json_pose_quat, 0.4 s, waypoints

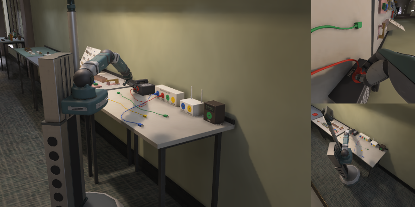R 159 810 55, 59 41 -70, -66 74 -13, 3, tips 17 35 124, 16 61 125, 7 45 62. Base. Camera 773 -1652 683, -17 94 -29, 98 18 0
{"arm": {"position": [0.159, 0.810, 0.055], "rotation": [0.380, -0.352, 0.851, 0.081], "gripper": 0.003, "thumb": [0.017, 0.035, 0.124], "index": [0.016, 0.061, 0.125], "middle": [0.007, 0.045, 0.062]}, "base": [0.000, 0.000, 0.000]}

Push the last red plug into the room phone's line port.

{"arm": {"position": [0.172, 0.812, 0.053], "rotation": [0.381, -0.348, 0.853, 0.080], "gripper": 0.000, "thumb": [0.019, 0.067, 0.108], "index": [0.023, 0.028, 0.108]}}
